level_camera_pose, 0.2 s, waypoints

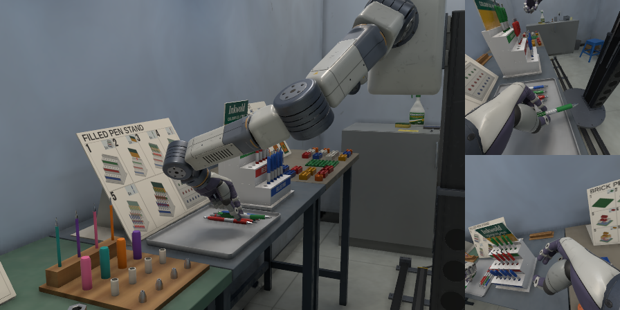R 266 149 1664, -39 57 -73, -85 8 51, 30, tips 15 24 124, 24 69 126, 7 69 125, -10 40 66, -22 39 60. L 12 349 1130, 51 86 -9, -24 4 -97, 0, tips 15 -35 125, 16 -57 126, 7 -43 69, -10 -40 62, -22 -40 56. Base. Camera 1221, 0 17 99, 100 1 0
R566537666461557427415508551030t500500500i500500500m500500500r500500500l500500500 L503587533551586491476504403000t500500500i500500500m500500500r500500500l500500500 B500500500

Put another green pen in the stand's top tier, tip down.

R567537666461557427415508551031t500499501 L503573541534594501465513407000t500496499i500504499m500500501r500500501l501500501
